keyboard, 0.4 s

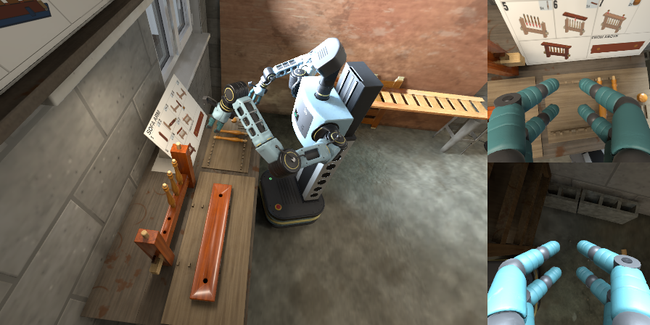R 104 1002 1277, -44 90 -7, -15 0 99, 19, tips 18 -18 131, 19 18 131, -19 17 131, -19 -17 131. L -93 701 728, -42 89 17, 22 -8 97, 22, tips 19 19 131, 19 -19 131, -19 -20 131, -19 20 131. Base. Camera 1742, 4 80 60, 100 -5 0

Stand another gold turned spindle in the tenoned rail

L> d20 f58 w71 k4 q2 l13
